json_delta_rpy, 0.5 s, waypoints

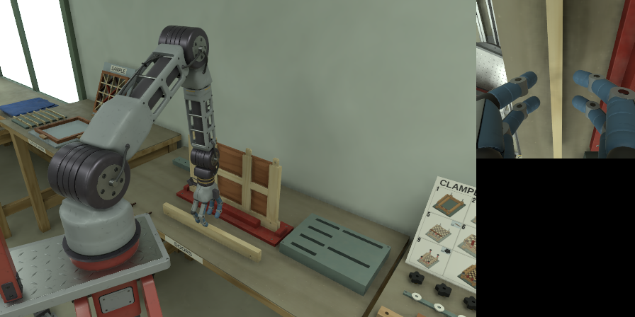R 418 -369 83, 0 0 -100, 44 -90 0, 44, tips 19 -30 147, 18 30 147, -18 30 147, -18 -30 147. Base. Camera -582 21 872, 79 -41 -45, -45 -89 1

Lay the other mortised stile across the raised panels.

{"arm": {"position": {"x": -0.3, "y": -0.4, "z": -29.1}, "grip": 0.23, "thumb": {"thumb_x": 0.0, "thumb_y": 8.1, "thumb_z": 0.0}, "index": {"index_x": 0.0, "index_y": -8.1, "index_z": 0.0}, "middle": {"middle_x": 0.0, "middle_y": -6.6, "middle_z": 0.0}, "ring": {"ring_x": 0.0, "ring_y": 6.6, "ring_z": 0.0}}, "base": {"forward": 0.1, "left": 0.0, "turn_left": 0.0}}
